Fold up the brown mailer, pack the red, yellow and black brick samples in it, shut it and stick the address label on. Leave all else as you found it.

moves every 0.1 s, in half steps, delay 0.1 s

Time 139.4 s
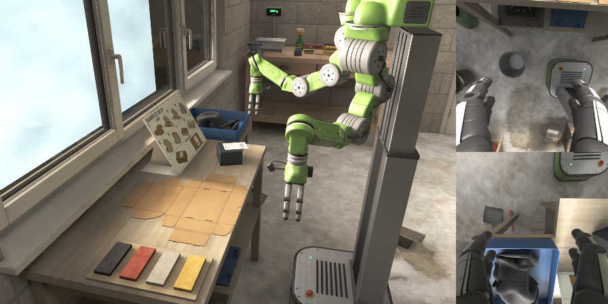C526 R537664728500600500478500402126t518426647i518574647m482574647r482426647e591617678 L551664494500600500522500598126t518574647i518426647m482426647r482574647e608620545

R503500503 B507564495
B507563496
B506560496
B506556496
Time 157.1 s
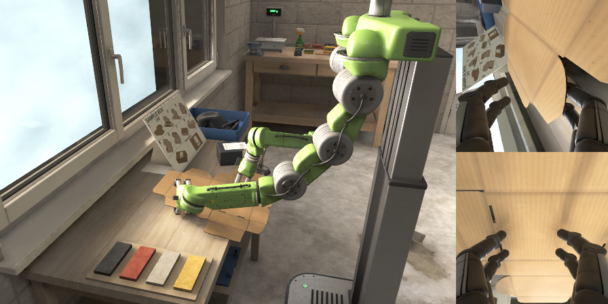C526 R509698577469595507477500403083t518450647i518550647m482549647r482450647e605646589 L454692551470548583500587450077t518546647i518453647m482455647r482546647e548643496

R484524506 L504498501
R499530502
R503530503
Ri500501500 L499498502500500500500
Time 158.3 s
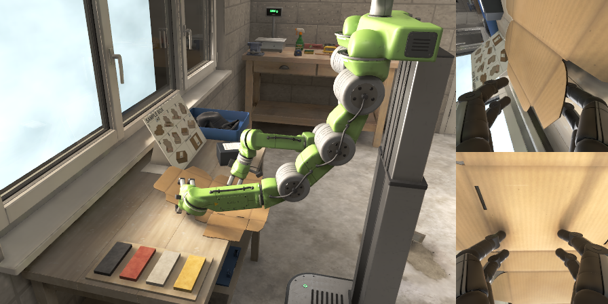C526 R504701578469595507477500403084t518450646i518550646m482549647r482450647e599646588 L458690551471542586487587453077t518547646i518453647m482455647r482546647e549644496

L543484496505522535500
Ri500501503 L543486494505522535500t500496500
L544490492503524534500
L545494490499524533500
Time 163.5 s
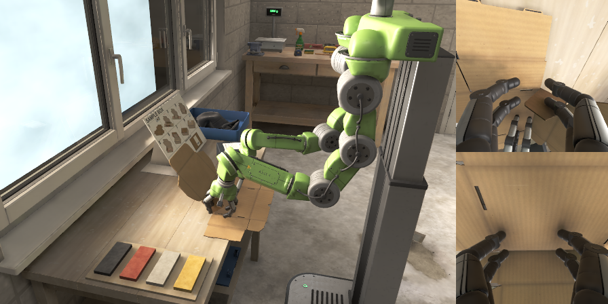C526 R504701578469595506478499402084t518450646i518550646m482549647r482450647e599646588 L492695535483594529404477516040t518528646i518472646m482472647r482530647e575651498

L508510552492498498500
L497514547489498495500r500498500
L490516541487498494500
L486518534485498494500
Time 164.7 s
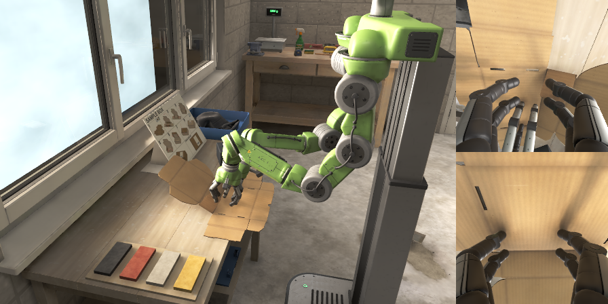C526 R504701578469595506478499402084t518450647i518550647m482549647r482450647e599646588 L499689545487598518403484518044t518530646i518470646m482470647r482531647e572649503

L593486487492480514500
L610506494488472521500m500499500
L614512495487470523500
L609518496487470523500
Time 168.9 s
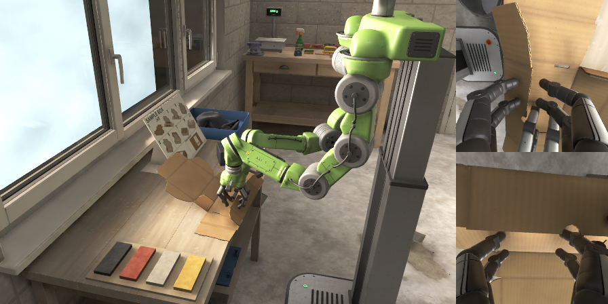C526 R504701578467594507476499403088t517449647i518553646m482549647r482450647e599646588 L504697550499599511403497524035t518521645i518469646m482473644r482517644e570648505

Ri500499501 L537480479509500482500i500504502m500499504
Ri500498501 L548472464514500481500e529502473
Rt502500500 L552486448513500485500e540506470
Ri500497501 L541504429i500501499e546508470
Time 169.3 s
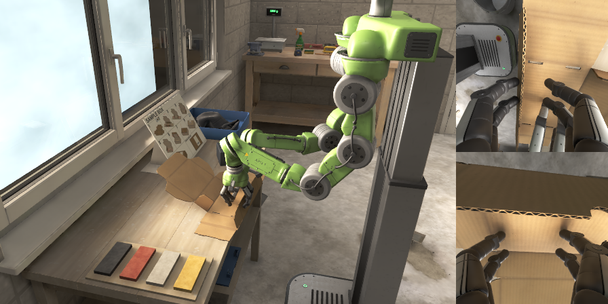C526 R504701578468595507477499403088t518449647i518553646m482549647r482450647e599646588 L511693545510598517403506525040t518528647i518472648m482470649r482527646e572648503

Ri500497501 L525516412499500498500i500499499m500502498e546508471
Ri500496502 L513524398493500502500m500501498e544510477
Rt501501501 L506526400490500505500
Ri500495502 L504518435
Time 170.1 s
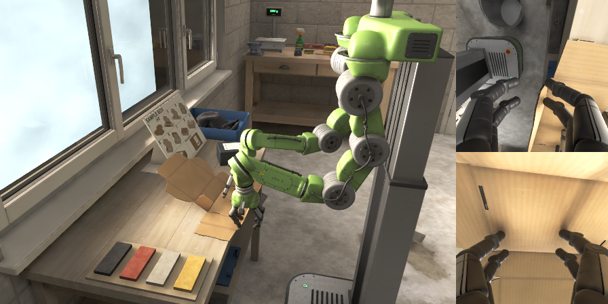C526 R504701577468595506478499403088t518449647i518552646m482549647r482450647e599646588 L518698519510598516403506524040t518528647i518472647m482472647r482528646e585651495

Ri500493502
Ri500493502
Ri500492502
Rt502504501
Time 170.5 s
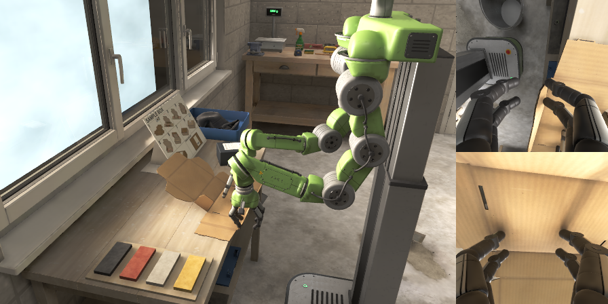C526 R504701578468595506478499403088t518449646i518552646m482549647r482450647e599646588 L518698519510598515403506524040t518528647i518472647m482472647r482528646e585651495

Ri500491501
hold
Ri500490501
Rt501505501 L485506502499506502500i500506500m500505500r500496500
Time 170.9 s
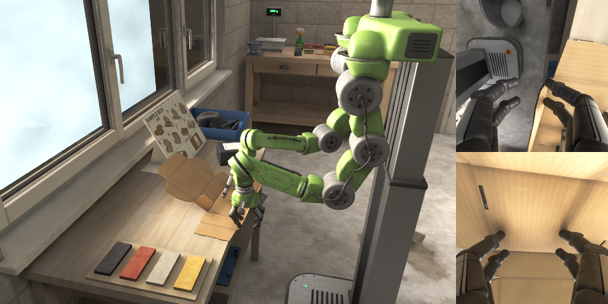C526 R503701577468595506478499402088t519448647i518552646m482549647r482450647e599646588 L518698519510598515403506524040t518528647i518472647m482472647r482528646e585651495

Ri500490501 L455512504501516502500
Rt501506501i500489501 L435510508501516502500m500505500r500496500
L431496516499504502500t500496499i500505498m500505498r500496499
L442488527501496502500t500486496i500517494m500517494r500483495
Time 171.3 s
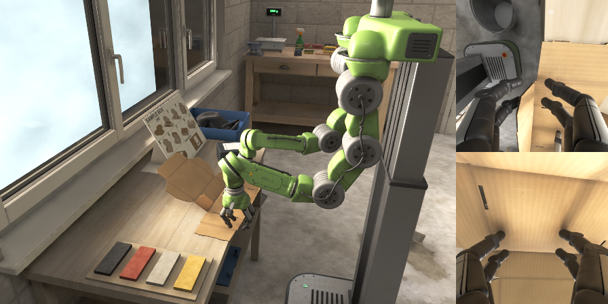C526 R504701577468594507478499402088t518449647i518552646m482549647r482450647e599646588 L510699520510598515405505532035t518528647i518477647m482476647r482524646e578651497

Ri500488502 L452486538506492502500t500496500i500501500m500501500r500498500
Rt501507500i500488501 L467490549509488496500t500500501i500498501m500500501
Ri500487501 L484496556512486493500t500495498i500509497m500512496r500491497
L505502541510484493500t500500501i500496501m500499501r500503501
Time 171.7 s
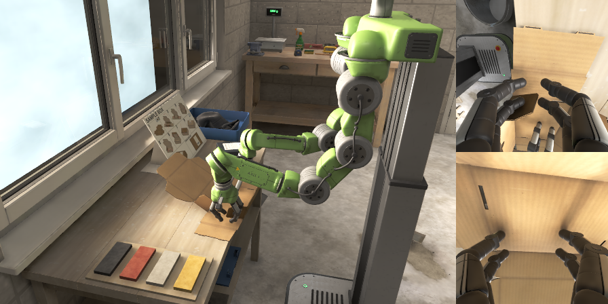C526 R504701577468595507478499403088t518449647i518552646m482549647r482450647e599646588 L499697528511597520404505526023t518522646i518482646m482479646r482519646e567649499

Ri500486502 L524506509505484495500
Rt501508501i500486502 L536506483501486496500t500510502i500485503m500484503r500514503
Ri500485502 L540508468499488498500m500485501
Ri500485501 L540504470496494501500t500505500m500486500
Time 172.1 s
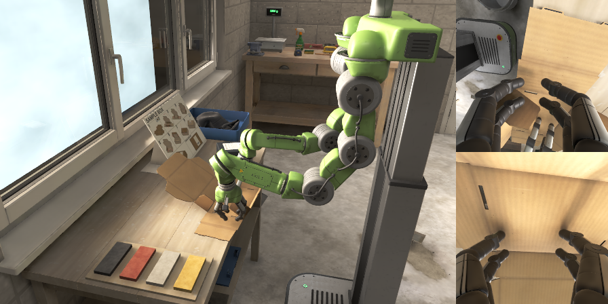C526 R504701577468595506478499402088t518449646i518552647m482549647r482450647e599646588 L505698529512596525402508516031t518524647i518477646m482477647r482523646e570649499

Ri500484501 L545502482489502503500m500491500
Rt501509501 L540498505484514506500m500497500
L528496533483526510500m500504500
R509528505t501510500i500484500 L517496549482530512500t500497500i500503500r500497500
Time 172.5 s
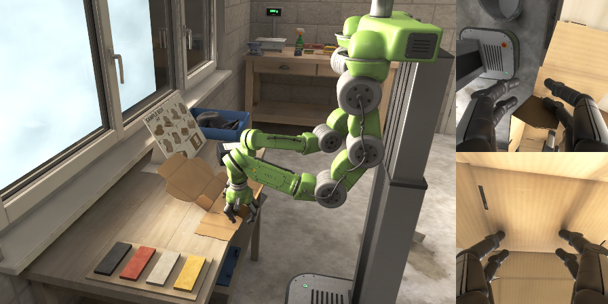C526 R504701577468595506478499403087t518449647i518552647m482549647r482450647e599646588 L513698527509598516402506520038t518527647i518473647m482467647r482527647e580650497

Ri500483501 L512496551485522508500m500505500
L513496549488512505500m500505500
Rt501510500i500483501 L515498544491506504500m500502500
Ri500482500 L513500533493502502500t500495499i500508498m500508498r500491498
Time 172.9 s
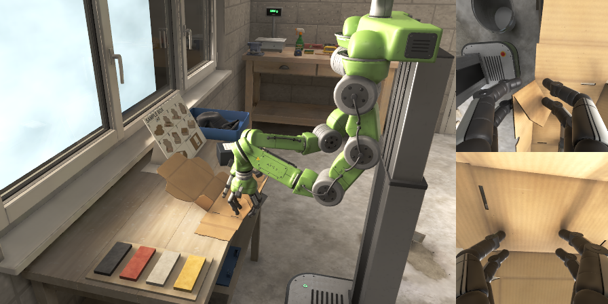C526 R504701578468595506478499403087t518449647i518552646m482549647r482450647e599646588 L516697537504600504406503533032t518524646i518476647m482473647r482525647e580650499

L507502519
Ri500481500 L500504506t500493498i500510497m500509498r500490497
L497504503t500493498i500510497m500508498r500491497
L497504503t500494498i500510497m500508498r500491497
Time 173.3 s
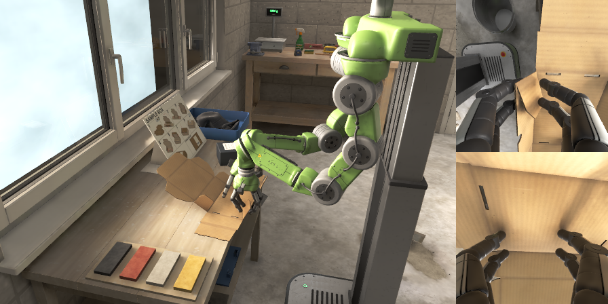C526 R504701578468595507477499403084t518450646i518550646m482549647r482450647e599646588 L518697540504600502406503533019t518518645i518483645m482481645r482517645e580650500

L499504504t500494499i500510498m500508498r500491498
Rt501510500 L499504504t500495499i500510497m500508498r500491498
Ri500484501 L498504506t500494499i500510497m500508498r500491498
R510522503i500489501m500495500r500505500 Lt500494498i500511496m500509497r500489496
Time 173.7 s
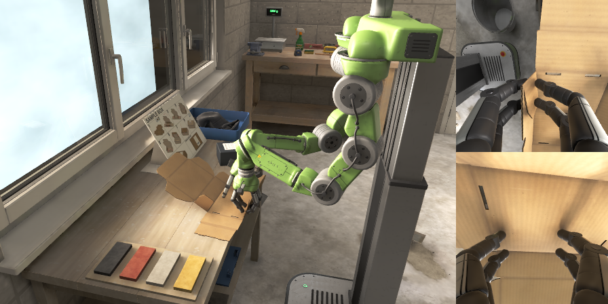C526 R504701578468594507477499403084t518450646i518550646m482549647r482450647e599646588 L518698541504600502406503533005t518511643i518489644m482488643r482511644e580650500

R510514503t500513501i500486501m500490500r500510500 Lt500495499i500512496m500509497r500488496
R510506503m500489500r500511500 Lt500496498i500513495m500510496r500486494
R507496504t500509500m500488500r500511500 Lt500495498i500514494m500511496r500485494
R509482513t500509500i500488500m500488500r500512500 L506504502498498499500i500515494m500512495r500484493
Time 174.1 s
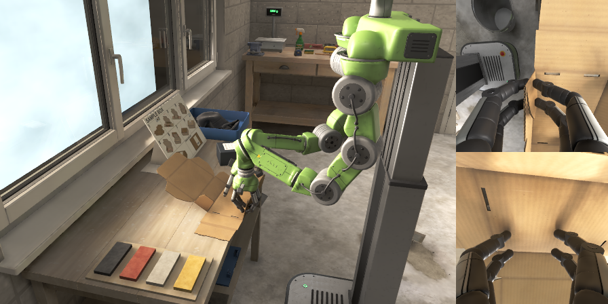C526 R504701578469595507477500403065t518460647i518541647m482540647r482460647e599646588 L517698541504600502406503533000t518507643i518491643m482490643r482511644e579650500

R511464526t500507500m500493500r500507500 L512504501498494499500t500494497i500515493m500513494r500483492
R514456537t500515497i500480495m500480495r500520495 L521502500500490500500t500493497i500516493m500514494r500482492
R517456542t500502500i500498500m500498500r500502500 L523502498500486500500t500491496i500516492m500515493r500481491
R515466544502490499500t500504499i500495499m500494499r500506499 L520502497501488498500t500495498i500508496m500508497r500490496
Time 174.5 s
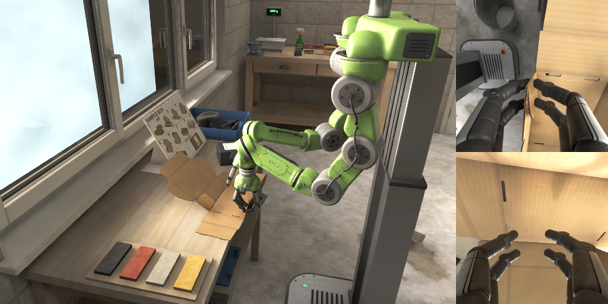C526 R506694584468595507477500403036t518473646i518525645m482524645r482475645e602646589 L519698541503600502404502527000t518508643i518493643m482490643r482511644e581650500

R509478540504470495500t500498501i500504502m500505502r500495502 L511500497t500499500i500499500m500501500r500501500
R505488539505456491500 L504496495t500501500m500499500
R503494540505450491500 L502494494t500502500i500498500m500499500r500502500
R503498540505450491500r500499500 L502492494502500501500t500500499i500501500m500501499r500500499
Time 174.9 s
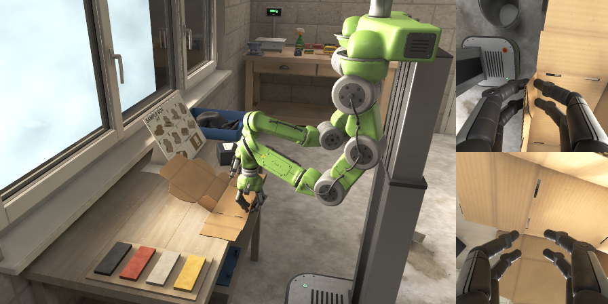C526 R508689593471596502500502400040t518472646i518528647m482527647r482473647e602645591 L521697541504600503403503524003t518510644i518490644m482487644r482512644e582650499

R505500539505452491500 L504492495t500500499i500500499m500501499r500501500
R505498539506452493500 L503478488504500499500t500508501i500492501m500493500r500508501
R504498538506450493500 L502454478507500498500t500514503i500488502m500487502r500513502e501494498
R502498538505450491500 L493440475t500514503i500488502m500486502r500515502
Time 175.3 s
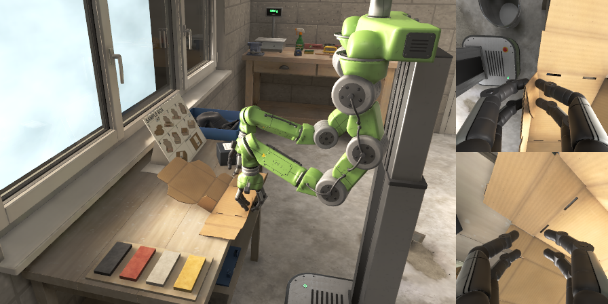C526 R509689601477597496536504407040t518472646i518528647m482528647r482472646e599644592 L521694539504600505403503524011t518514644i518487644m482484644r482517645e583649498

R504500538505452491500 L480442484502500501500t500508502i500491502m500492502
R503498540505452491500e485498508 L456454508498500501500m500497501r500503501e459464521
R503498540505452491500e468498516 L429468536490500505500m500501501r500498501e433460539
R501498540505450491500 L425486560488500507500e425472551
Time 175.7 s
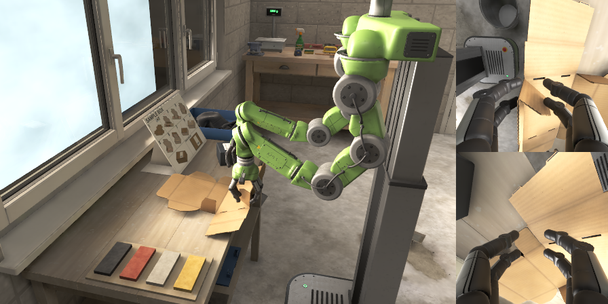C526 R510689609486599492567504426040t518472646i518528647m482528647r482472646e593643595 L514683538504600506403502524033t518525646i518476646m482473646r482528646e579645499

R502500538505450491500 L447508576492500506500i500499500r500498500e440488551
R502500538507452491500 L472540567496500505500m500502500
R498502535507452491500 L492580535m500502500
R488510528504462493500 L502594509m500503500r500499500
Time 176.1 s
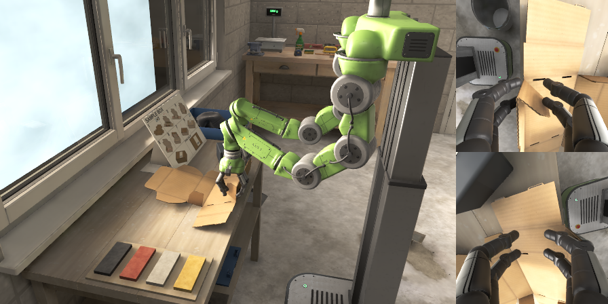C526 R510689617494599492587501452040t518472646i518528647m482528647r482472646e586642599 L504685550501600500403501524034t518525646i518475646m482474647r482526647e567641509

R469520520503480497500 L504580499
R456532516 L502558499
R447538512 L501542498
R458530509 L501526498m500500499
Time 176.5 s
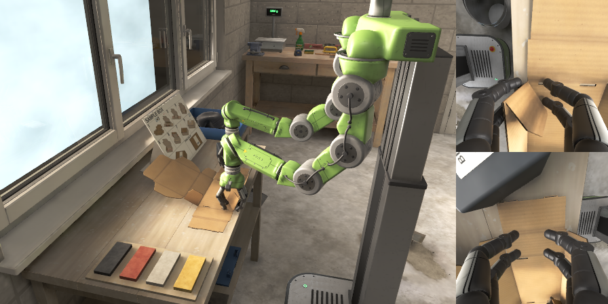C526 R503695623499600493595498468040t518472646i518528647m482528647r482472646e577641602 L504703552500600500403500524034t518525646i518475647m482476647r482525646e568646509

R478514504 Lm500499500
Lr500503501
L509518496t500504502r500504502
Lr500505502
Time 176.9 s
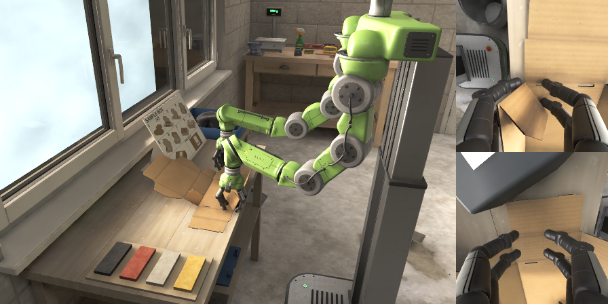C526 R498698624499600493595499468040t518472646i518528647m482528647r482472646e572639604 L503703552498600501403498523032t518523645i518475647m482475647r482523645e568647508

L507518496t500504502
Lt500505502r500506502
R499500498
Lr500507503
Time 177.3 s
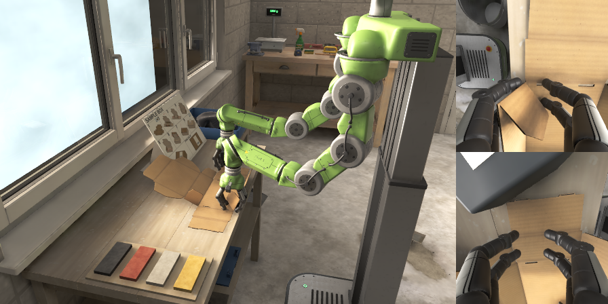C526 R498698623498600493595499468040t518472646i518528647m482528647r482472646e572639604 L503703552497600501403497523032t518523646i518475647m482475647r482523645e568647508

Lt500506503
Lm500499500r500508503
Lr500508503
R500496500t500497500i500503500m500503500r500497500 Lt500501502i500503500m500503500r500502502
R503486497t500492500i500508500m500509500r500491500 L509516496t500496501i500505500m500506500r500497501
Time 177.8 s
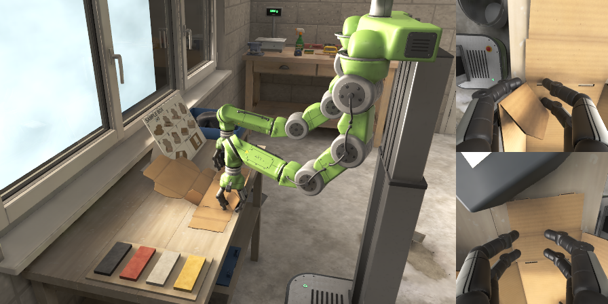C526 R498698623498600493595499468040t518472646i518528647m482528647r482472646e572639604 L504703552497600500403497524032t518524646i518475647m482475647r482524646e568647508

R505476495t500487500i500514500m500514500r500486500 L511514497500500492500t500495500r500496501
R508468494t500484500i500517500m500517500r500483500 L515510498t500494499i500501500m500500499r500500501
R510466495t500486500i500515500m500515500r500485500 L518508497501502490500t500493499m500500499
R510468495t500491500 L517504499r500499499
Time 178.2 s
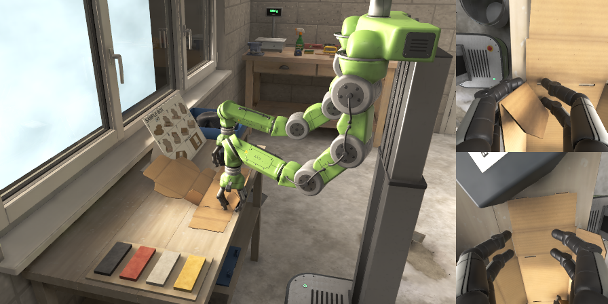C526 R499694623498600493595500468065t518459647i518540647m482540647r482460647e573639603 L504703552498600501403498523028t518522647i518477647m482477647r482523647e569647508

R510468495 L515502498502502492500t500495500i500499500r500498499
R510470493 L513498498t500496500r500499500
R510470486498504499500 L511496497501500496500t500496500
R509478467498528501500 L515496490t500496500
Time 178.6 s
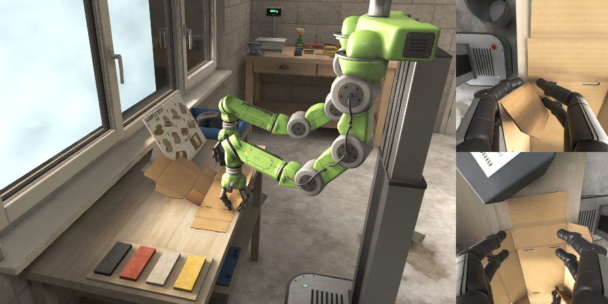C526 R501686621498600493595500467083t518450647i518549647m482550647r482450647e574638603 L507702552503600502403502524020t518513646i518477647m482477647r482525647e569647508

R510484449496556505500 L523496479501500498500t500496500
R512492435496574507500 L528498475t500496500
R513494427496580507500 L529500473t500496500
R513496425496582507500 L527500472t500496500
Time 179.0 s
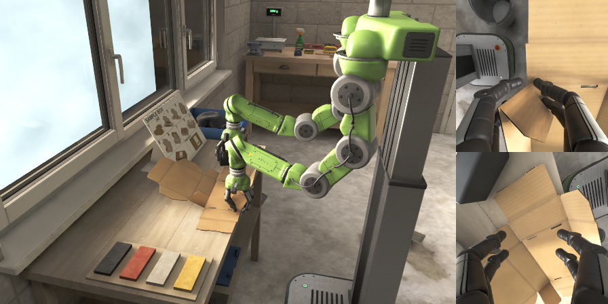C526 R503684610491599493573502432083t518450647i518549647m482550647r482450647e581639598 L511702548504600503403503524015t518508646i518477647m482476647r482525647e573647505

R511496426496582507500 L527500472t500499500i500501500m500501500r500498499
R511496426494584507500 L527500472t500490494i500519493m500519493r500480493
R511496426494582507500 L527500472t500483490i500530487m500530487r500469487
R511500426496582507500 L526500474t500482489i500531485m500532485r500467485
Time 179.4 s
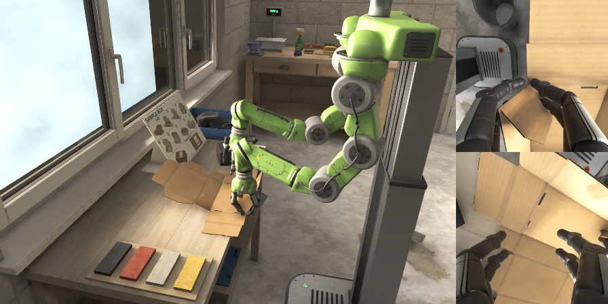C526 R504683596484599498528503404083t518450647i518549647m482550647r482450647e589640592 L516702543504600503403503524007t518504645i518481646m482479646r482522646e579648501

R508510429495576509500 L526500474t500484489i500526485m500532483r500468483
R501536444498548514500 L517500484t500481487i500529482m500535480r500465480
R498562458501518517500 L508502494499498498500t500479485i500532479m500538477r500462477
R496572472501502517500 Lt500478484i500534477m500539475r500460475
